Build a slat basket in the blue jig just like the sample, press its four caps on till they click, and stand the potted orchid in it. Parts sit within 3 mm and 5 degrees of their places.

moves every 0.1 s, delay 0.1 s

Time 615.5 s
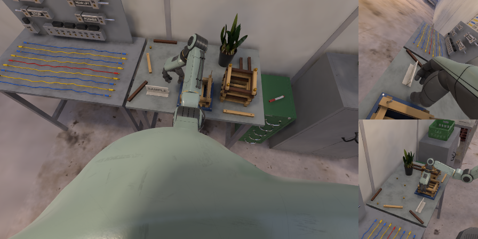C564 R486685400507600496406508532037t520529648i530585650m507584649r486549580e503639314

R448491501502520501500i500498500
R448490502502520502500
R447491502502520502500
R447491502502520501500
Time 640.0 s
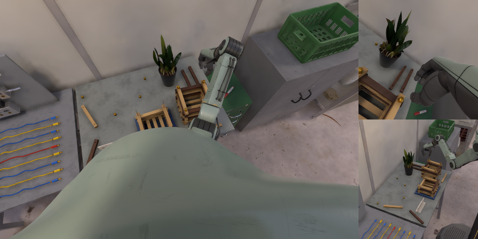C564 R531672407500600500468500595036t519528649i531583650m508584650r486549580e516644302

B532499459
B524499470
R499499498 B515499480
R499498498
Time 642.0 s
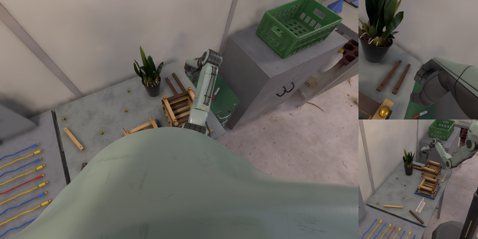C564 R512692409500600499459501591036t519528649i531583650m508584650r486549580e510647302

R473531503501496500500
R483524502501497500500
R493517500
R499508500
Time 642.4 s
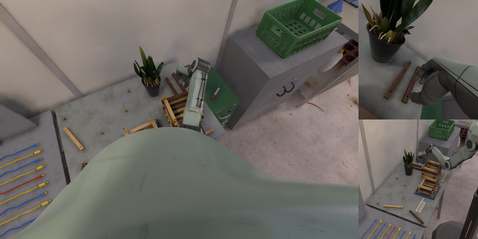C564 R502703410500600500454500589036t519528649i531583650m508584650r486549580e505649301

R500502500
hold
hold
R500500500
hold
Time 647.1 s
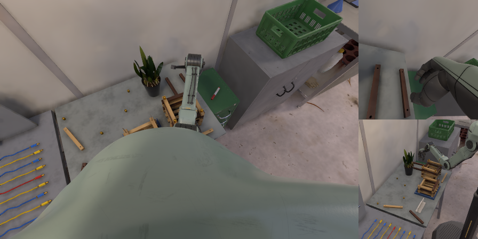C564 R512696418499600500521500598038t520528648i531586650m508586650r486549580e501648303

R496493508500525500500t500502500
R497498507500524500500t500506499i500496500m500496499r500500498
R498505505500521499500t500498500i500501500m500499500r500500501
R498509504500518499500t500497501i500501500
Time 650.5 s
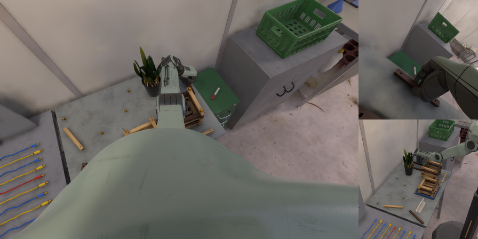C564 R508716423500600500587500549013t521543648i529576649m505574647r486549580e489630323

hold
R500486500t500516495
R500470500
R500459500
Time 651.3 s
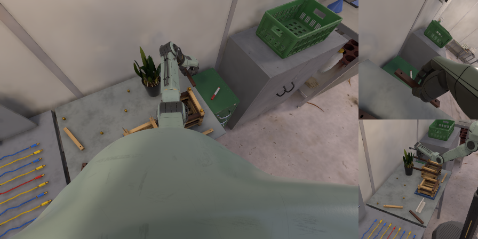C564 R508694423500600501587500549012t521543648i528576648m504574647r486549580e490636318

R498449495499498500500
R496458487499494500500
R493468478499491500500
R491477472499488500500
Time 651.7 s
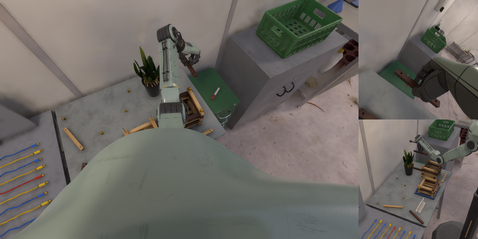C564 R507673420500600501585500553012t521543648i528576648m504574647r486549580e490637316

R489486466498485500500
R487495460498483501500
R485500456498481501500
R484503452498479500500
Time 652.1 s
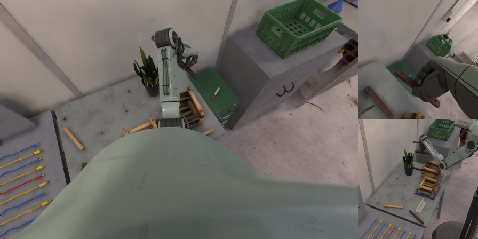C564 R502666405500600500572500570012t521543648i528576648m504574647r486549580e490647304

R482504450499478500500
R479504450499478501500
R476504453498477501500
R474505454498477501500
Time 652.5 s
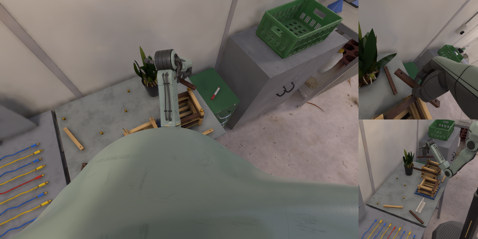C564 R496667387500600499549500587012t521543648i528576648m504574647r486549580e491658285

R471505456498477501500
R468505458498477501500
R465504460498477501500
R462504462498477501500
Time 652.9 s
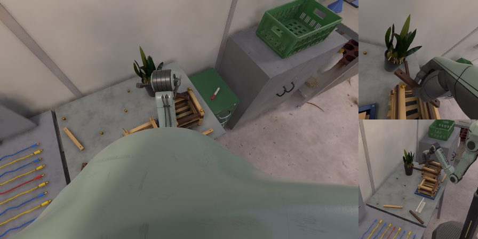C564 R484668367501600498517502599012t521543648i528576648m504574647r486549580e492663268

R460504465498477501500
R459504467498478501500
R458504468498478502500
R457504469498478502500
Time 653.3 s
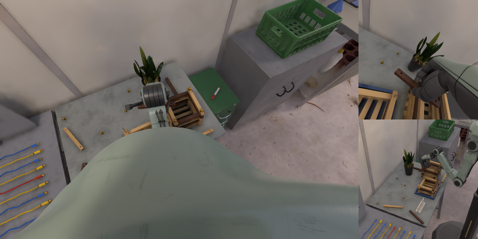C564 R465670349502600497478504598012t521543648i528576648m504574647r486549580e492665257

R461503471498480501500
R466503475499482501500
R474502482499487502500
R483502487499491501500
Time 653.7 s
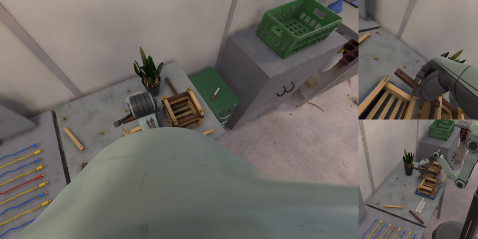C564 R449672336502600496450505587012t521543648i528576648m504574647r486549580e493665252

R491501493499495501500
hold
hold
hold
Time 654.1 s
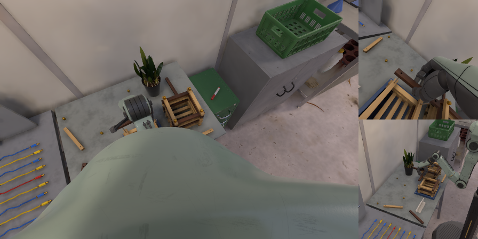C564 R444672333502600495443505582012t521543648i528576648m504574647r486549580e493665251

hold
hold
hold
R500506500
R501512500500501501500
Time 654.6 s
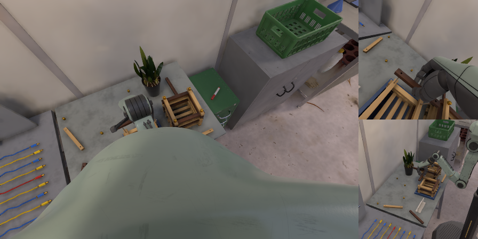C564 R444672333501600495443505582012t521543648i528576648m504574647r486549580e493665251

R501512500
R501508499
R500507499
R500507500
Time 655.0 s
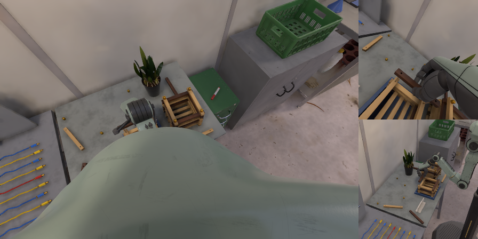C564 R444677333501600495444505583012t521543648i528576648m504574647r486549580e494665248

R500504501
R500501500
hold
hold
R500510500
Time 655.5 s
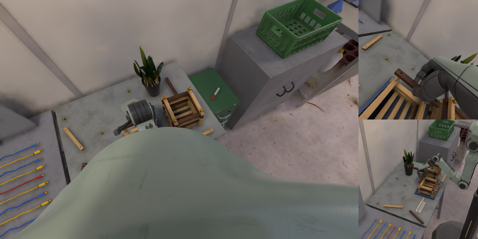C564 R444679333501600495444504583012t521543648i528576648m504574647r486549580e495665247

R500520500
R500524500
R500522500
R500517500
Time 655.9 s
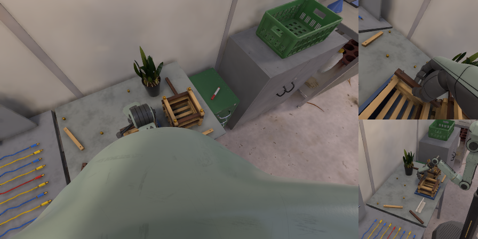C564 R444687333501600495444505583012t521543648i528576648m504574647r486549580e496665243

R500511499
R500505500
hold
hold
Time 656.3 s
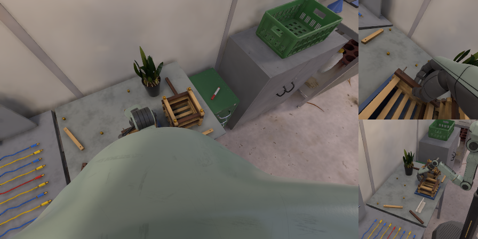C564 R444691333500600495444504583012t521543648i528576648m504574647r486549580e497665241

Rt500508498i500496499m500496499
Rt501500500i500499500m500499500
Rt500499500i500501500m500501500
Ri500501500
Rt500500499i500501500m500501500
R500497500t500499500i500501500m500502500
R500485500t500495500i500506500m500506500
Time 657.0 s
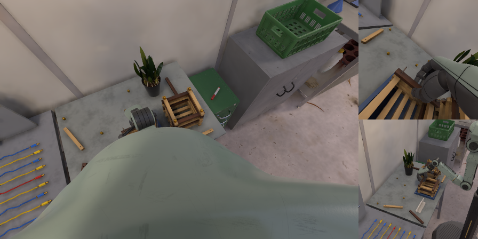C564 R444691333501600495444504583016t521541648i528578649m504575647r486549580e497665241

R500470500t499488500i501509500m501509501
R504458503i502508501m502508502
R510453506t499492500m503505502
R522460513499501500500i501501501m503501501
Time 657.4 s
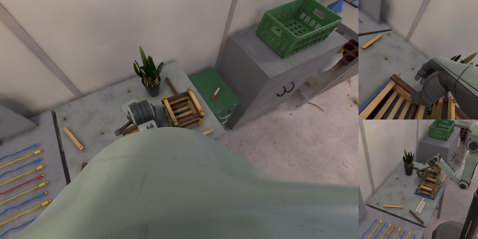C564 R446677334500600496444504583036t520530648i530586649m506584648r486549580e495665246

R534473521i501499501m502499501
R543488525500501499500i500498501
R547499527i500497500
R547505528500502500500t499500500
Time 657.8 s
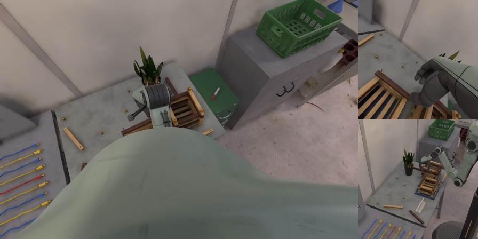C564 R461667343500600496445504583037t520528648i531586650m508584650r486549580e493665257

R545507529501502500500
R542507533501502499500
R539508536501502499500
R532508542
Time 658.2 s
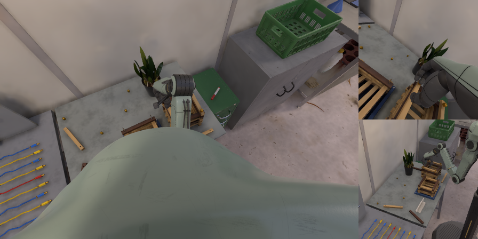C564 R480670357499600496447503585036t519528648i530584650m508584650r486549580e496663266

R524508547501502499500
R514508550502502499500
R505508552502502499500
R496507553
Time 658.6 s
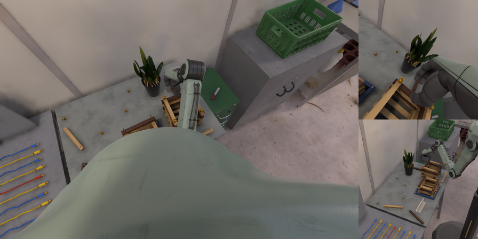C564 R489674377500600497449503586036t519528648i530584650m508584650r486549580e499659280

R489507552502501500500
R485507551503502500500
R484507551
R483511548
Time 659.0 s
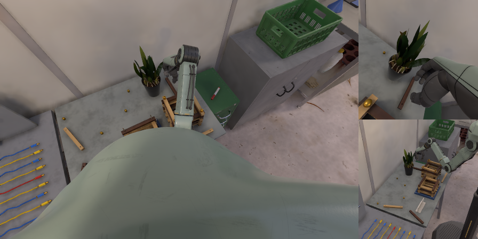C564 R484677400500600497451502587036t519528648i530584650m508584650r486549580e499652296

R485516544502501499500
R488522534
R491526524503501500500
R493529514
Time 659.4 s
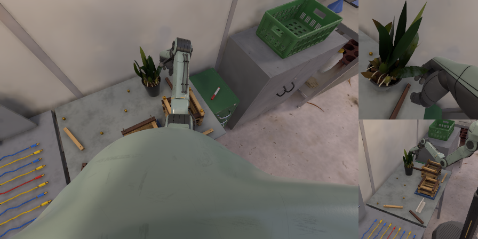C564 R479685417500600498452502587036t519528648i530584650m508584650r486549580e497643309

R495531508
R496533503
R497532501
R498527500
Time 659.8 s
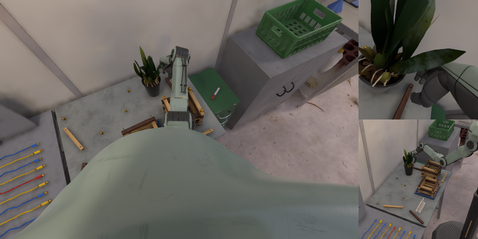C564 R478699421500600499452501588036t519528648i530584650m508584650r486549580e496641312

R499518499
R499509499
hold
hold
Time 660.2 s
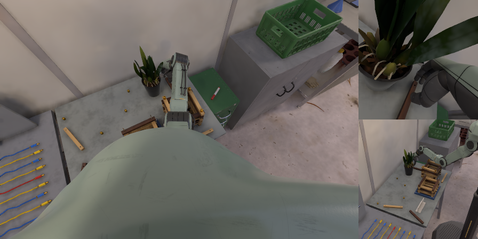C564 R477706421500600500452500588036t519528648i530584650m508584650r486549580e496642311

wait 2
Rt500506501i498501500m498501500
Rt501510500
Rt501511499i498501500m498501500
Rt502513498i498501500m498501500
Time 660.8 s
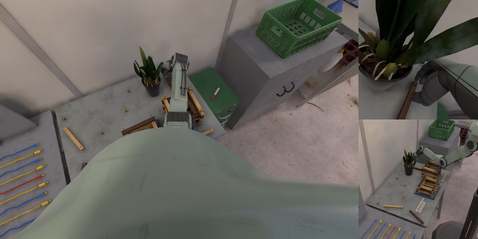C564 R477706421500600500452500588032t519533649i529584650m507584650r486549580e496642311

Rt502512498
Rt502511498
Rt502511498
Rt502511497
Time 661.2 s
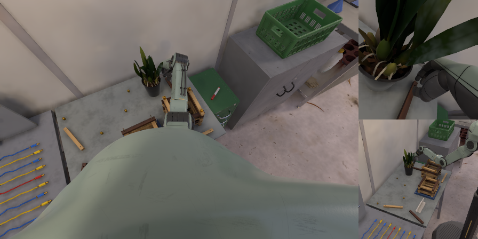C564 R477706421500600500452500588019t522547647i527585650m505585650r486549580e496642311

Rt501510498
hold
hold
hold
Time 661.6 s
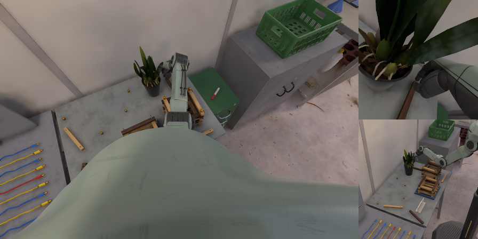C564 R477706421500600500452500588007t523559644i527585650m505585650r486549580e496642311

R502509500
R503518501500501500500
R502519501
R503514501
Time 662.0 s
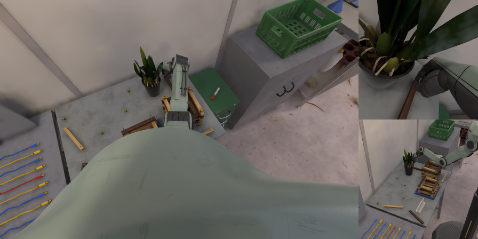C564 R478710421500600500452500588006t523560644i527585650m505585650r486549580e496641312

R511508501
R519502502
R524502502i501500500m501500500
R526502503
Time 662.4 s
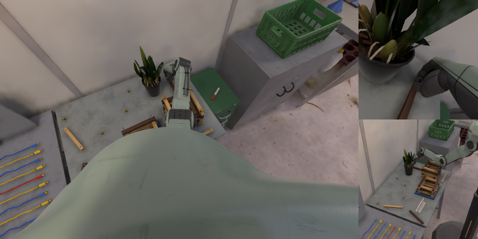C564 R481713422500600500453500588006t523560644i527585650m505585650r486549580e498640313

R526501503i501499501
R525501503
R524502503i499498500
R522502502i498498499
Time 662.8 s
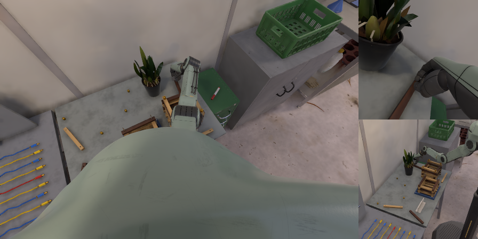C564 R492713424500600500453499588006t523560644i528585650m506585650r486549580e503637316

R514500501
R505495500i498501499m499500500
R499486500i499502500
R499480500i501502500
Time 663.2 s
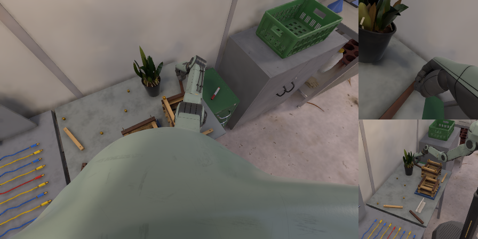C564 R499712424500600500453500588005t523560644i526583649m506585650r486549580e506636317

R500485500
R500495500
hold
hold
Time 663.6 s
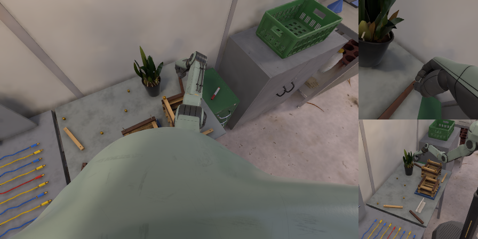C564 R500707424500600500453500588006t523560644i527585649m505585650r486549580e506637316

hold
hold
hold
R500499500
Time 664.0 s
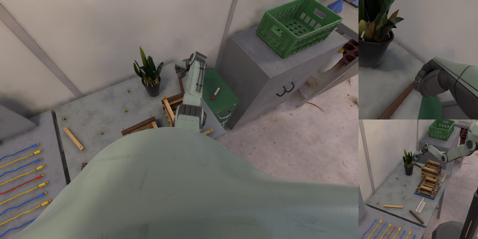C564 R500707424500600500453500588006t523560644i527585649m505585650r486549580e506637316

hold
hold
hold
R501496498500507500500t496472504i504495500m503496500
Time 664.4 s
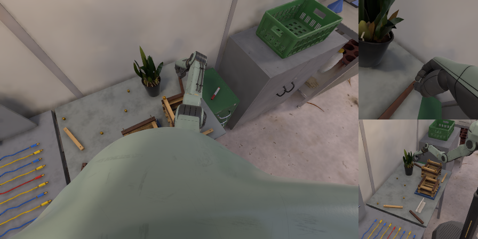C564 R499707424500600500453500588006t523560644i527585649m505585650r486549580e506637316

R502492497499515500500t496469504i504498500m503499500
R502489495499521501500
R503486495499524500500t499488501m501501500
R504486494499526500500
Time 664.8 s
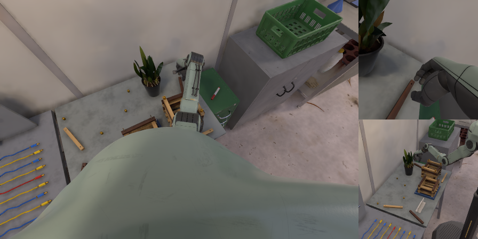C564 R500703423499600499476501597033t519531648i531583649m508584650r486549580e503642311

R504485494499527500500
R504486494498526500500
R504486495498526500500
R505487494498526500500
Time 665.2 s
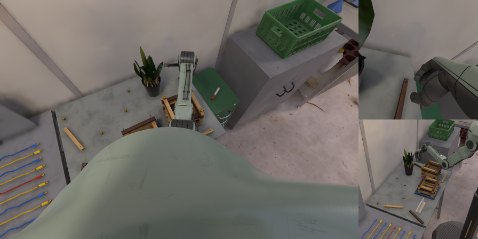C564 R502696420497600498516502599036t519529649i531583649m508584650r486549580e499646305

R504488494498526499500
R503492495498526499500
R503498497498525500500
R503505498498521500500
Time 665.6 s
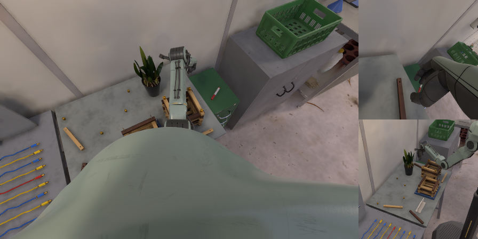C564 R504692418496600497553505585036t519529649i531583649m508584650r486549580e495646306

R501510498498518500500
R501513498499517499500
R501516499499516499500
R500520499499515500500
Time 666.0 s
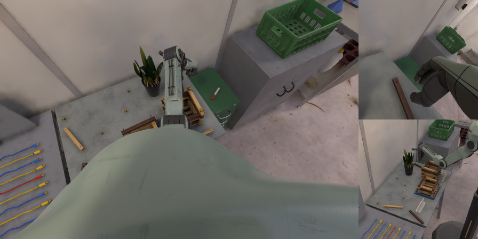C564 R505696417495600497573506568036t519529649i531583649m508584650r486549580e492643309

R500522500499515500500
R500520500499512500500
R500514500500509500500
R500507499
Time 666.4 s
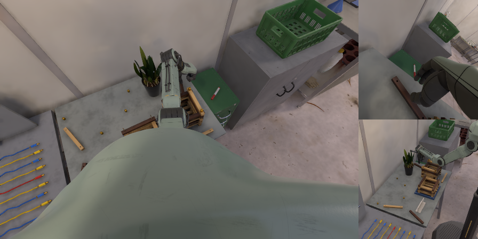C564 R505706417494600496587507550036t519529649i531583649m508584650r486549580e490639314

R499501500500501500500
hold
R500500500
hold
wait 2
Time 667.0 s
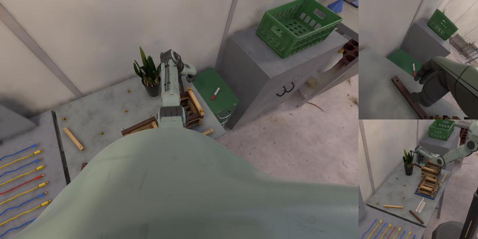C564 R505707417494600497588507547036t519529649i531583649m508584650r486549580e490638315

R499500493500505500500t500503500i500498500m500497500
R497500486500509501500i499500500m500499500
R496500483499511502500t501509499i499497500m500497499r500500498
R497499482499513502500t500502500i500499500m500498500r500499500
